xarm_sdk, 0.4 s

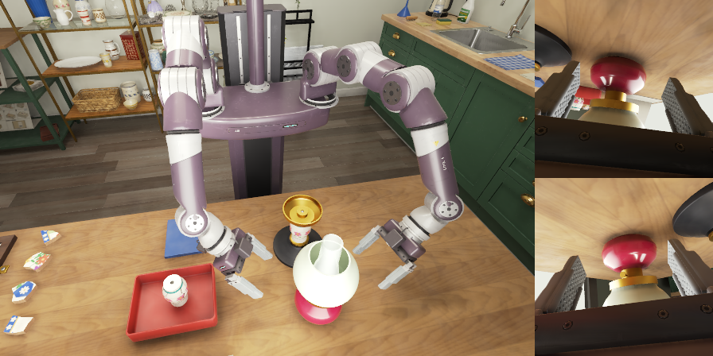R 543 -91 888, 27 61 -75, -92 40 0, 94. L 572 183 884, 14 -66 -74, 98 20 0, 94. Base. Camera 901 -139 1525, -73 13 -67, 18 98 0
right.set_servo_cartesian([542.8, -91.3, 887.6, -180.0, 41.8, -113.5])
right.set_gripper_position(850)
left.set_servo_cartesian([572.5, 183.5, 884.1, 179.9, 42.1, 101.6])
left.set_gripper_position(848)
base.move(0.0, 0.0, 0.0)

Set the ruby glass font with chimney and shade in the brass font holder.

right.set_servo_cartesian([546.9, -82.0, 878.7, -180.0, 41.8, -113.6])
left.set_servo_cartesian([574.2, 173.8, 876.1, 179.9, 42.1, 101.6])
base.move(0.1, 0.1, 0.0)
